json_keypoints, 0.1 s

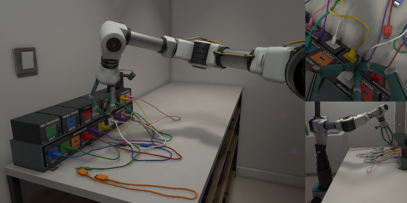R 715 -213 120, 32 -23 -92, 2 97 -23, 0, tips 0 -8 199, 3 3 200, -2 4 197. Base. Camera 199 549 393, 37 -89 -25, -93 -38 -1
{"arm": {"points": [675.8, -185.5, 229.8, 714.6, -222.5, 121.9, 714.9, -203.1, 117.2], "thumb": [0.0, -8.4, 198.9], "index": [3.2, 2.5, 199.7], "middle": [-2.5, 4.1, 197.1]}, "base": [0.0, 0.0, 0.000]}

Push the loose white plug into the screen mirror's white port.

{"arm": {"points": [674.8, -187.1, 228.9, 714.4, -235.1, 124.1, 715.1, -193.6, 114.0], "thumb": [0.0, 4.1, 192.9], "index": [-12.3, -7.0, 189.7], "middle": [9.0, -4.9, 190.6]}}
